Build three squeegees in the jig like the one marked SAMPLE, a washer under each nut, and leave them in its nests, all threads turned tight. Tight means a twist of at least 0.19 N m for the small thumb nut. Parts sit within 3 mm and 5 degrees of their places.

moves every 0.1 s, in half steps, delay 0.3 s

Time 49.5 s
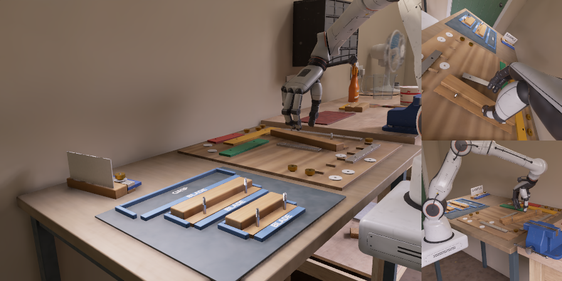C513 R576562546500600500415500447050t521531677i533602678m509602678r486557594l469555585e620464468

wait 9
R502508496
R500516496502500500500
R500526496
R502532496
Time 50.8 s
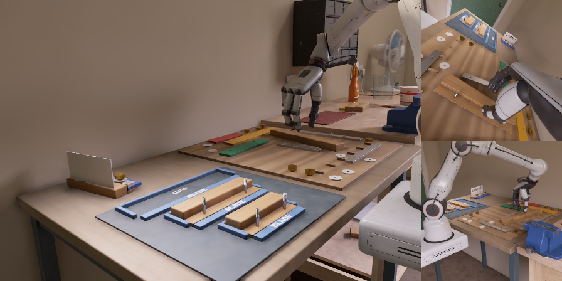C513 R576563546500600500415500447050t521531677i533602678m509602678r486557594l469555585e620464468

R502532496502500500500
R502526498
R502516498
R502512496
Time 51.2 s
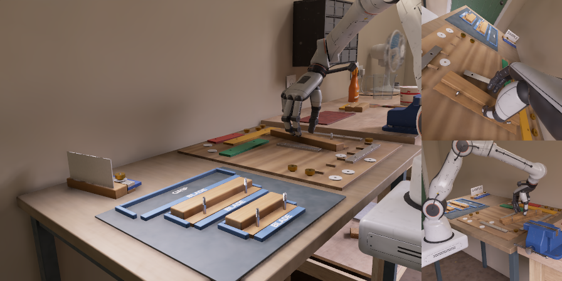C513 R576569546500600501415501447050t521531677i533602678m509602678r486557594l469555585e619464469

hold
hold
R502502498
Rt500506500i500495500m500495500
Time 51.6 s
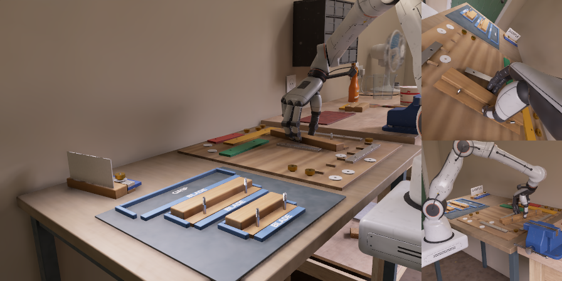C513 R576571546500600501415501447050t521531677i533602678m509602678r486557594l469555585e619465470

hold
Rt500506500i500495500m500495500
Rt500506500i500495500m500495500
Rt500506500i500495500m500495500
Rt500506499i500495500m500495500
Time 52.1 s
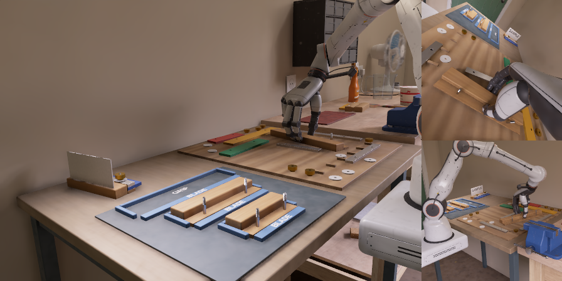C513 R576571546500600502415501447041t521535677i533597678m509597678r486557594l469555585e619465470

Rt500509498i500497499m500497499r500500499
Rt502523493i499491497m500491496r500501496l501501497
Rt503536488i498484495m499484493r500500496l501501496
Rt504539486i498482494m499482492r500500496
Rt504539486i498481494r500500496l501501496
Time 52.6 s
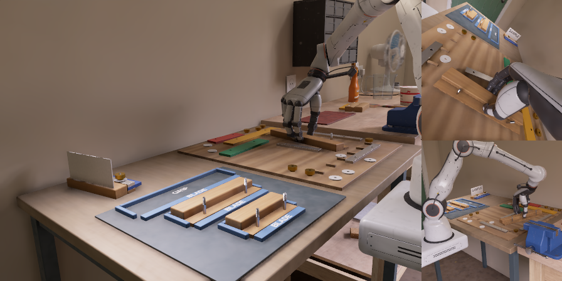C513 R576571546500600502415501447035t521537677i534594678m509594678r486557594l469556584e619465470

Rm499482493r500500496
Rr500501496l501501497
Rr500501496l500501497
hold
